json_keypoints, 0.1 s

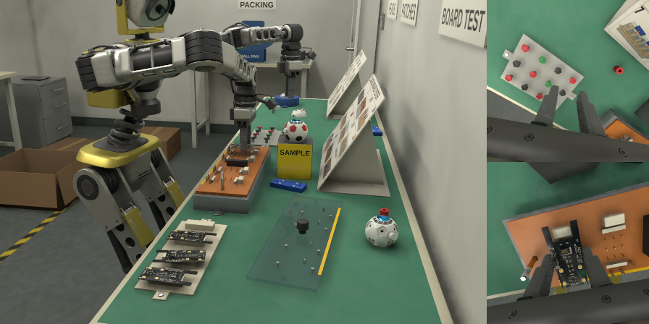R 336 76 877, 0 0 -100, 19 -98 0, 42. L 381 380 981, 0 0 -100, 56 -83 0, 28. Base. Camera 834 -1162 1291, -36 87 -33, 93 38 0
{"right": {"points": [335.4, 75.5, 997.2, 329.9, 106.1, 877.3, 341.3, 45.3, 877.2]}, "left": {"points": [380.9, 379.8, 1101.2, 393.9, 359.7, 981.2, 367.1, 399.3, 981.2]}, "base": [0.0, 0.0, 0.000]}

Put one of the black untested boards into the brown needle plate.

{"right": {"points": [335.7, 75.0, 992.3, 330.6, 102.4, 872.3, 341.2, 47.9, 872.3]}, "base": [0.1, 0.0, 0.000]}
